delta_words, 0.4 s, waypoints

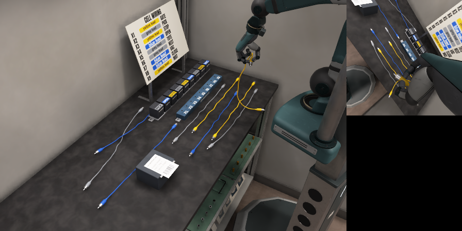R 326 687 1190, 46 88 -11, -83 47 29, 1, tips 20 33 106, 19 55 109, 6 45 63. Base. Camera 1027, 0 63 77, 100 0 0

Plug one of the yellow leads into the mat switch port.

R right 76 up 60 away 78 tipright 4 close 1t501514491i504481487m500500500 B500500500
